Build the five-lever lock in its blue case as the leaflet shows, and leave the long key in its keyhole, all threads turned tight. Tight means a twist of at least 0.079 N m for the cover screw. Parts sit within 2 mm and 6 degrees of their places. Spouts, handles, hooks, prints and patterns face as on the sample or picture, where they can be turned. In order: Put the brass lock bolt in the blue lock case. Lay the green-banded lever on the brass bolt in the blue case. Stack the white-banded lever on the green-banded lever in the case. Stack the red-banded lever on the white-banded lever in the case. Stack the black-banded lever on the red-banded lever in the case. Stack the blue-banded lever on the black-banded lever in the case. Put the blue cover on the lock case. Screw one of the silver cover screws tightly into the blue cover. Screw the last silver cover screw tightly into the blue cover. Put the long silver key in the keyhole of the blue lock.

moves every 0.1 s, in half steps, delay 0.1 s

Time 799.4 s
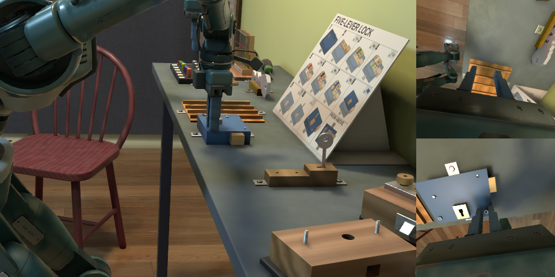C517 R507600605500600499532499405014e494512539 L500573696499600500599501517041e434531727

R500500500500384500500
R500500500500384500500
R500500500500384500500e509522488
R500500500500382500500
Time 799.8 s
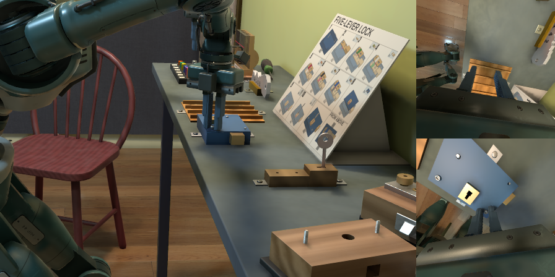C517 R507600605500600499593499462014e497518536 L500573696499600500599501517041e434531727

R500500500500382500500
R500500500499384502500e506520490
R500500500499384502500
R500500500500382500500
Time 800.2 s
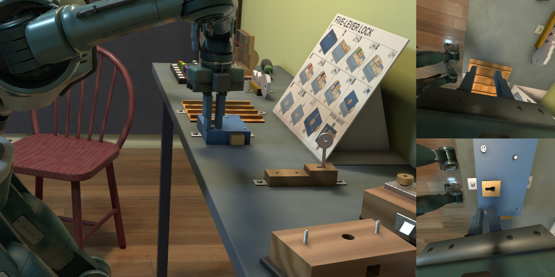C517 R507599605500600499589500546014e498522534 L500573696499600500599501517041e434531727

R500500500500384500500e505516493
R498500499500386500500
R500500500500384500500
R501502498500384500500e503514493
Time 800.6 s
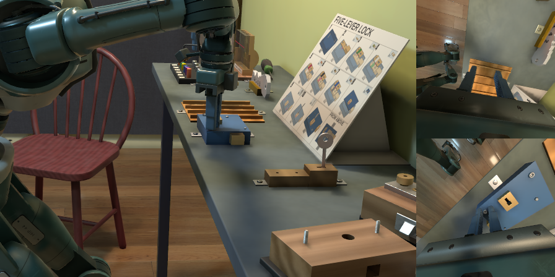C517 R507599605500600499523500597014e499526533 L500573696499600500599501517041e434531727

R502500501500382500500
R500500500500384500500
R500500500500384500500e503512499
R500500500500392500500
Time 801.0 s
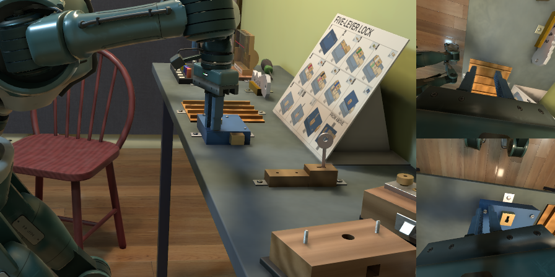C517 R507600605500600500441500581014e500530532 L500573696499600500599501517041e434531727

R500500500500432500500
R500500500500474500500
R500500500
hold
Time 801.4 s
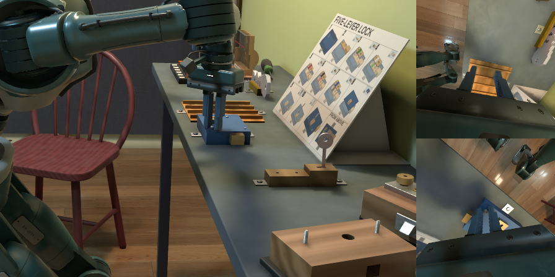C517 R507599605500600500413500550014e500531531 L500573696499600500599501517041e434531727

hold
hold
R498498499500502500486
hold
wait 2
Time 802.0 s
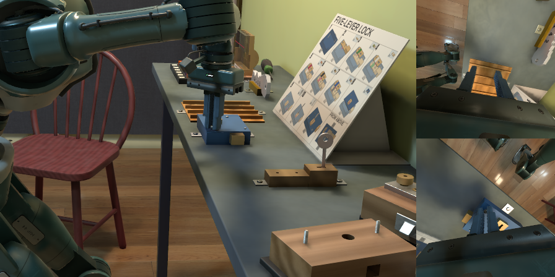C517 R507599605500600500414500550008e500531531 L500573696499600500599501517041e434531727

R500498500499506502500
R500498500499546502500
R500498500500590500500
R498498499500612500500e496482505
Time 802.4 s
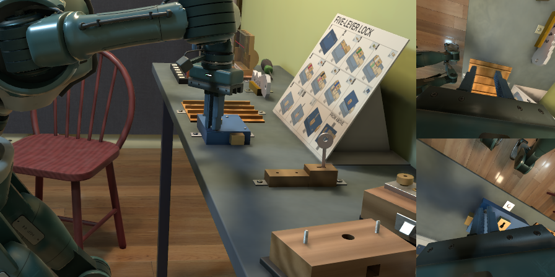C517 R507599605500600500428500569008e500531532 L500573696499600500599501517041e434531727

R498498499500616500500
R498498499500616500500
R500498500500616500500
R500498500500614500500e495480507
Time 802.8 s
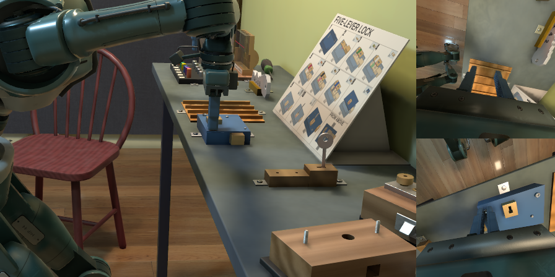C517 R507600605500600500505500600008e500528532 L500573696499600500599501517041e434531727

R500498500500616500500
R498498499500616500500
R498498499500614500500e493478506
R498498499500616500500
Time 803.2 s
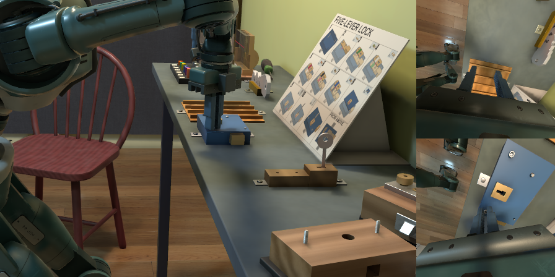C517 R507600605500600500579500562008e499524533 L500573696499600500599501517041e434531727

R500498500500616500500
R500498500499616502500
R500498500500616500500e491474507
R500498500500616500500
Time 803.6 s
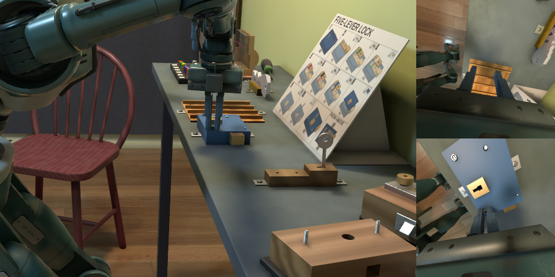C517 R507600605500600500598500481008e498520534 L500573696499600500599501517041e434531727

R500498500500616500500
R500498500500616500500e489472513
R500498500500616500500
R500498500500616500500
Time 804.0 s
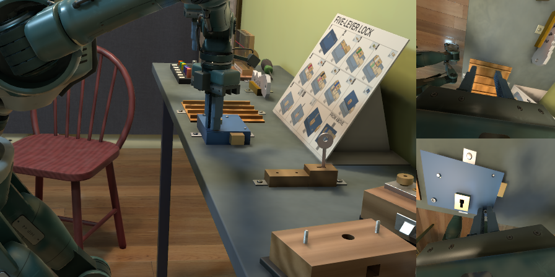C517 R507600605500600500550500413008e495514537 L500573696499600500599501517041e434531727

R500498500500614500500
R500498500500616500500e482468519
R500498500500616500500
R500498500500616500500
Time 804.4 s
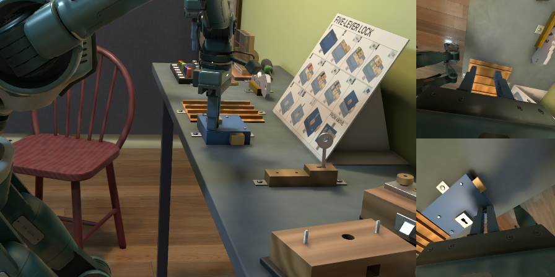C517 R507600605500600499467499406008e492509541 L500574696499600500599501517041e434531727

R500498500500616500500
R500498500500616500500
R500498500500608500500
R500498500500570500500
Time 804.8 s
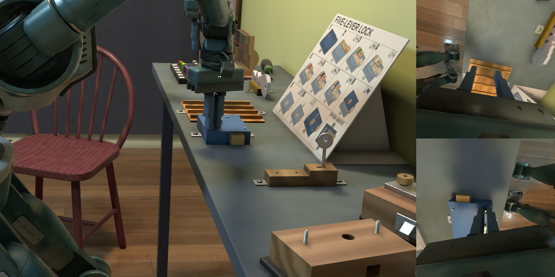C517 R507600605500600499407499463008e488502546 L500573696499600500599501517041e434531727

R500498500501528498500
R500496500501508498500
hold
hold
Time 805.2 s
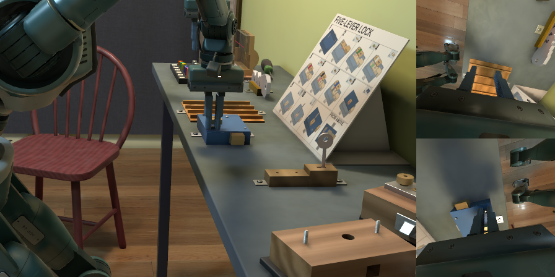C517 R507600605500600500401500485008e486500548 L500573696499600500599501517041e434531727

R500496500500500500500
hold
R500498500500500500510
R500498500500500500506
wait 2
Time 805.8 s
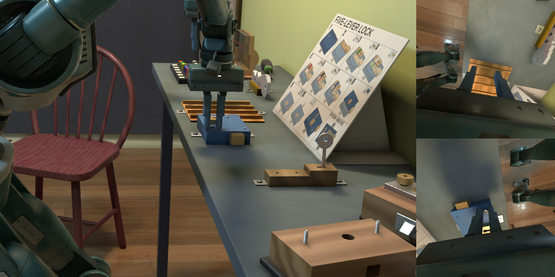C517 R507599605500600500401500485014e486500548 L500573696499600500599501517041e434531727

R501500498500474500500
R498500499500428500500
R498500499500396500500
R500500500500384500500
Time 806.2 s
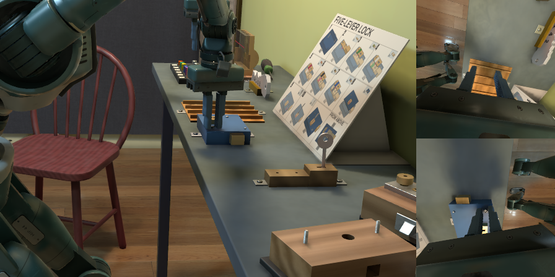C517 R507599605500600500412500453014e488501546 L500573696499600500599501517041e434531727

R500500500500382500500
R500500500500384500500e515526482
R500500500500384500500
R500500500500384500500
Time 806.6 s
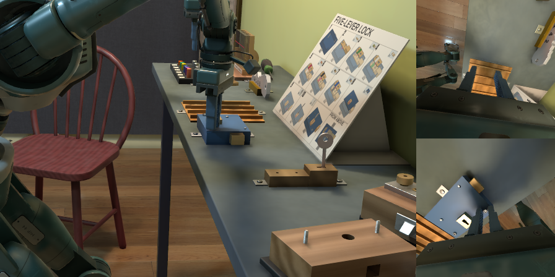C517 R507599605500600500479500402014e492508540 L500573696499600500599501517041e434531727

R500500500500382500500
R500502500500384500500
R500500500500384500500e511522489
R500500500500382500500
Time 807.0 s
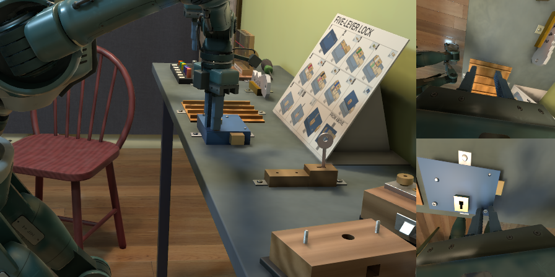C517 R507599605500600499561500420014e495515537 L500573696499600500599501517041e434531727

R500500500500384500500
R500502500500384500500
R500500500500382500500e505518491
R500500500500382500500
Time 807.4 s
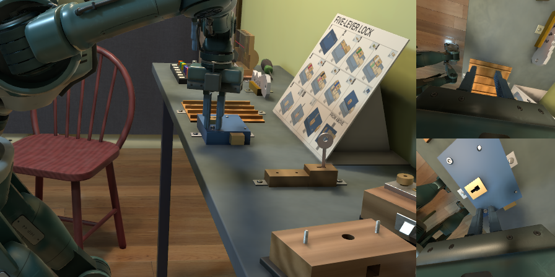C517 R507599605500600499600500494014e497520535 L500573696499600500599501517041e434531727

R500500500502384501500
R500500500500384500500e506518496
R500500500500382500500
R499500502500382500500
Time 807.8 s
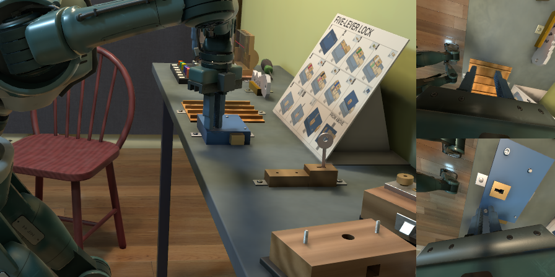C517 R507599605501600499569500572014e499524533 L500573696499600500599501517041e434531727

R500500500500384500500e504516495
R500500500500384500500
R500500500500384500500
R500500500500384500500e503512499
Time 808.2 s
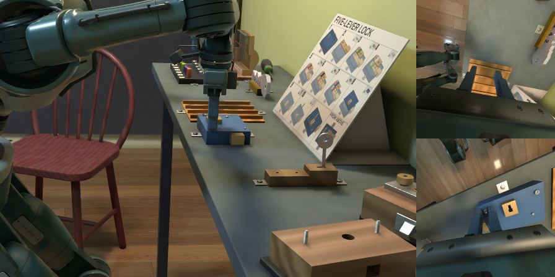C517 R507599605500600500489500599014e500528532 L500573696499600500599501517041e434531727

R500500500500384500500
R500500500500382500500
R500500500500408500500
R500502500500454500500
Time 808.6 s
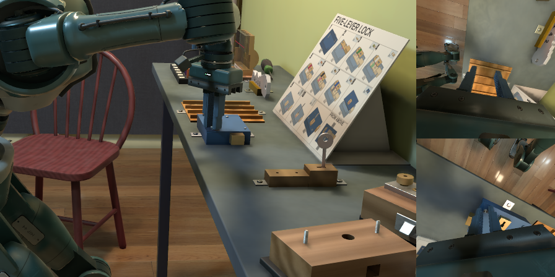C517 R507599605500600500418500558014e500531531 L500573696499600500599501517041e434531727

hold
R500500500
hold
R500500500500502500486
hold
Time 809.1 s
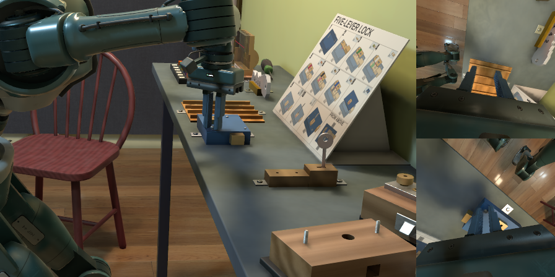C517 R507599605500600500413500549014e501532531 L500573696499600500599501517041e434531727

hold
hold
R500500500500524500500e499490504
R500500500500570500500
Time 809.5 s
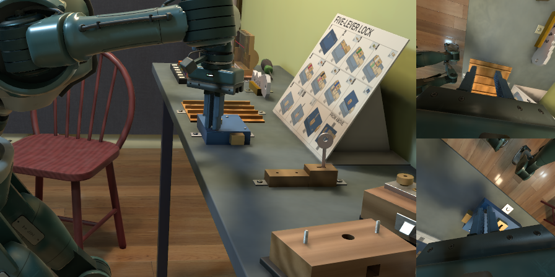C517 R507599605500600500413500549008e501532531 L500573696499600500599501517041e434531727

R499500502500604500500
R499498502500614500500
R499498502500616500500e496482509
R499498502500616500500
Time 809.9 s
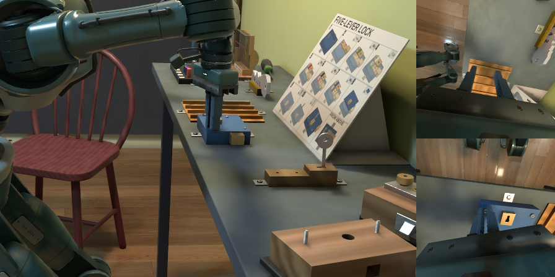C517 R507599605500600500461500592008e500530532 L500573696499600500599501517041e434531727

R499498502500616500500
R499498502500618500500e495480507
R499498502500616500500
R499498502500616500500
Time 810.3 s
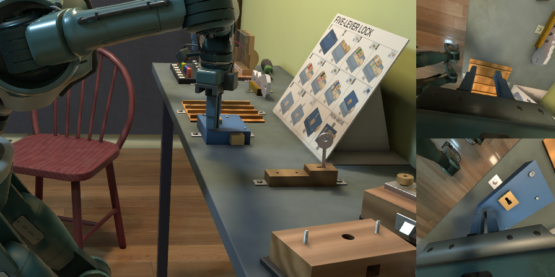C517 R507599605500600500544500590008e499526533 L500573696499600500599501517041e434531727

R499498502500616500500e495480509
R499498502500616500500
R501498503500616500500
R501498503500616500500e492476510
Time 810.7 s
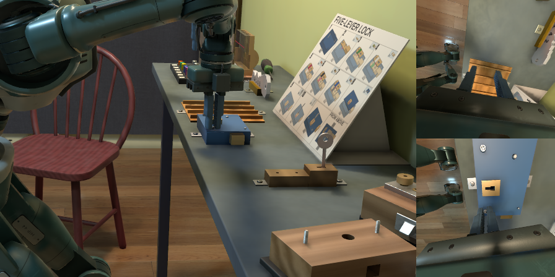C517 R507599605500600499597500525008e498522534 L500573696499600500599501517041e434531727

R501498503500616500500
R502498501500618500500
R502498501501616498500
R502498501501616498500e487470512
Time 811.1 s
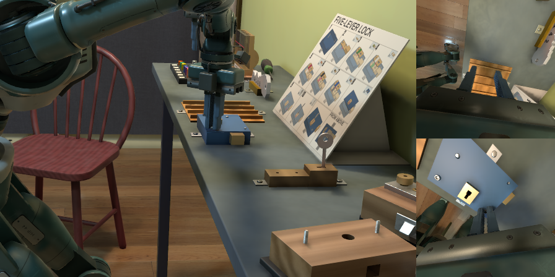C517 R507599605500600499582500443008e497517536 L500573696499600500599501517041e434531727

R502498501501616498500
R502496501501616498500
R502496501500616500500
R502496501500616500500
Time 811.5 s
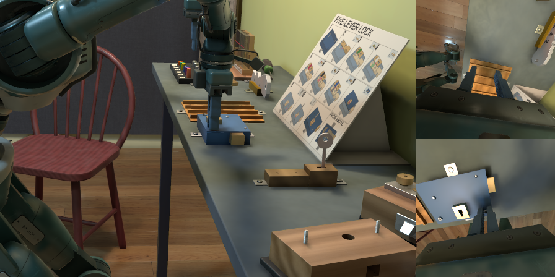C517 R507599605500600499510499400008e494512539 L500573696499600500599501517041e434531727

R502496501501616498500e479464520
R500496500501616498500
R500496500501616498500
R500496500500616500500
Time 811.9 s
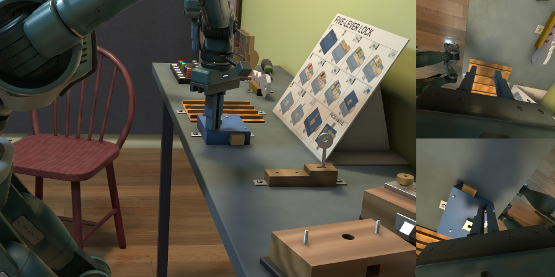C517 R507600605500600500431500428008e490505543 L500573696499600500599501517041e434531727

R500496500500590500500
R500496500500548500500
R502496501500516500500
R502496501500504500500
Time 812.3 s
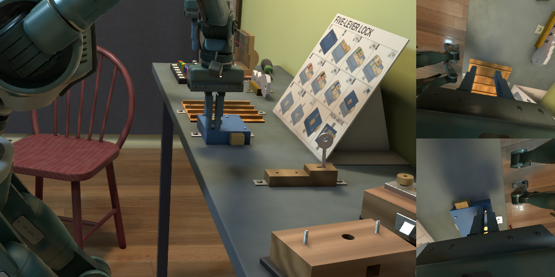C517 R507600605500600500402500483008e487500547 L500573696499600500599501517041e434531727

R502496501500502500500
hold
hold
R502496501500500500510
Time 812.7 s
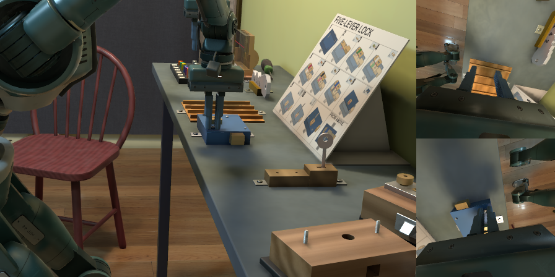C517 R507600605500600499401500485008e487500548 L500573696499600500599501517041e434531727

R502496501500500500506
hold
hold
R498502499500474500500
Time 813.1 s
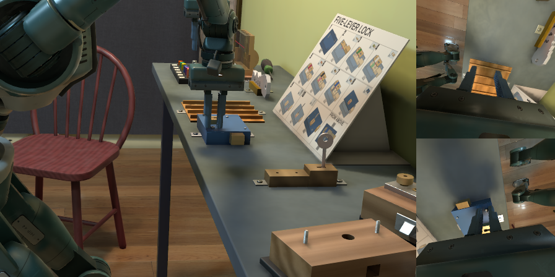C517 R507599605500600499401500485014e486500547 L500573696499600500599501517041e434531727

R498502499500428500500
R498500499500394500500
R501500498500384500500
R500500500500384500500
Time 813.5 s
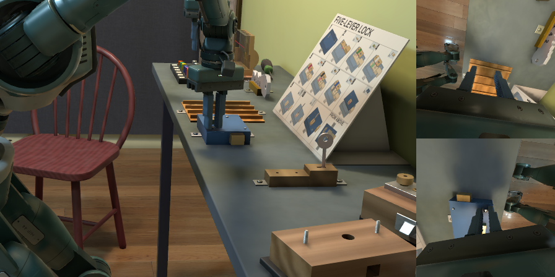C517 R507599605500600500412500453014e489504544 L500573696499600500599501517041e434531727

R500502500500384500500e515528482
R500502500500384500500
R500500500500384500500
R500500500500382500500
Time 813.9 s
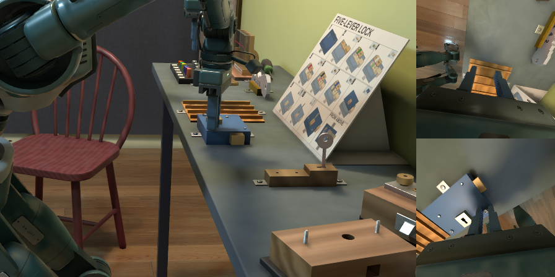C517 R507599605500600499489499401014e493510539 L500574696499600500599501517041e434531727

R500500500500382500500
R500500500500384500500e511522489
R500500500500384500500
R500502500500384500500
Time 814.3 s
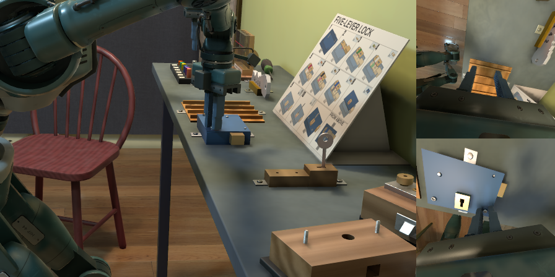C517 R507599605500600499569500427014e496516536 L500573696499600500599501517041e434531727

R500502500500382500500e507522492
R500500500500382500500
R499500502500384500500
R500500500500384500500e507518494
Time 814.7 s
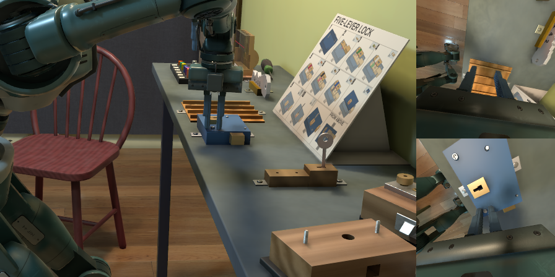C517 R507599605500600499600500506014e498521534 L500574696499600500599501517041e434531727

R500500500500384500500
R500500500500384500500
R500502500499384502500e505520498
R500500500500382500500
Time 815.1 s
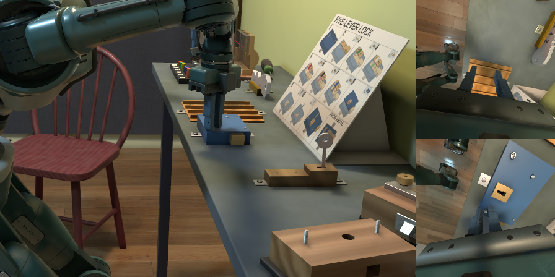C517 R507599605500600500561500579014e499525533 L500573696499600500599501517041e434531727

R499500502500382500500
R500500500500382500500e503512499
R500500500500382500500
R500500500500382500500
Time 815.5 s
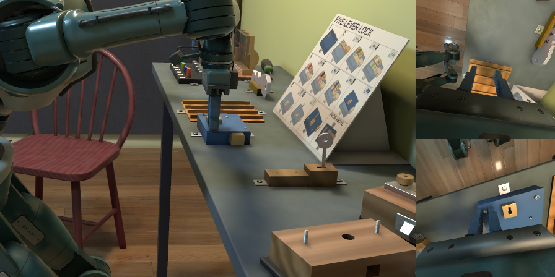C517 R507599605500600500479500598014e500529532 L500573696499600500599501517041e434531727

R500502500500384500500e503512499
R500502500500410500500
R500500500500456500500
hold
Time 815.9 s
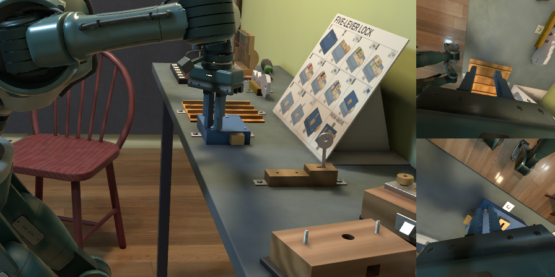C517 R507600605500600500416500554014e500531531 L500573696499600500599501517041e434531727

hold
R500500500500500500500
hold
hold
R500500500500500500486
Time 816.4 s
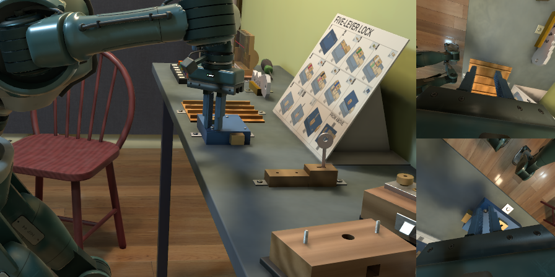C517 R507599605500600500413500549014e501532531 L500573696499600500599501517041e434531727

hold
hold
hold
R500500500500526500500
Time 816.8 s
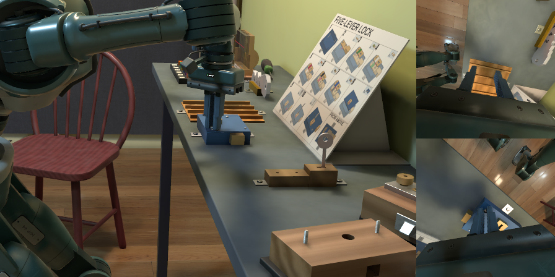C517 R507600605500600500413500548008e501532531 L500573696499600500599501517041e434531727

R500500500500572500500
R500500500500604500500
R500500500500616500500e497482503
R500500500500616500500
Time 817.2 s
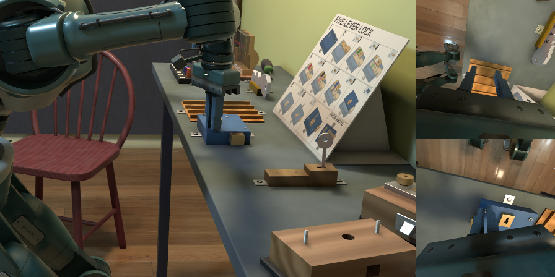C517 R507600605500600500451500587008e500531531 L500573696499600500599501517041e434531727

R500500500500616500500
R499500502500614500500
R499500502500614500500e495480507
R499500502500616500500
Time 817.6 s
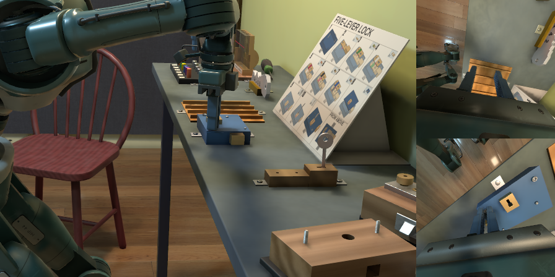C517 R507600605500600500535500594008e500528532 L500573696499600500599501517041e434531727

R499498502500616500500
R499498502500616500500
R499498502500616500500e493478508
R499498502500616500500
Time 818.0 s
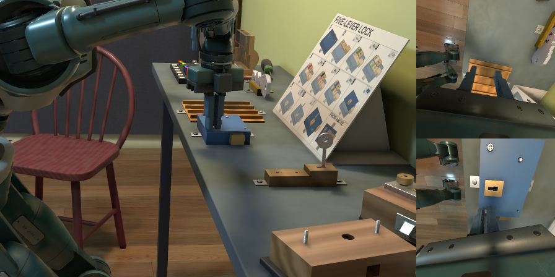C517 R507600605500600499594500535008e499524533 L500573696499600500599501517041e434531727

R499498502500616500500
R499498502500616500500e492476510
R499498502500616500500
R501498503500616500500
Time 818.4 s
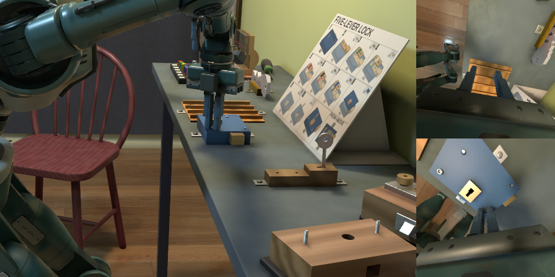C517 R507600605500600499588499452008e497519535 L500573696499600500599501517041e434531727

R501498503500616500500
R502498501501616498500e487470512
R502498501501616498500
R502498501501616498500
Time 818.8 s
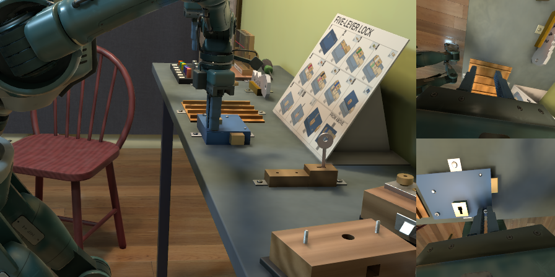C517 R507600605500600499521499402008e495514538 L500573696499600500599501517041e434531727

R502498501500616500500
R502498501500616500500e481466521
R502498501500616500500
R502496501500616500500
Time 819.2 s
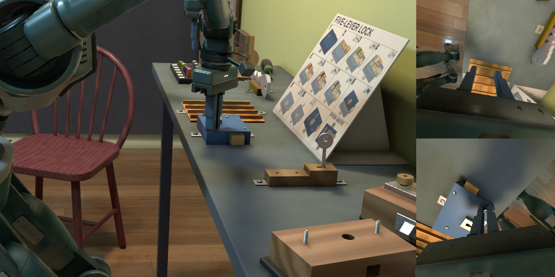C517 R507600605500600500439499421008e492508541 L500573696499600500599501517041e434531727

R500496500501616498500
R500496500499592497500
R500496500498548499500
R500496500500516500500
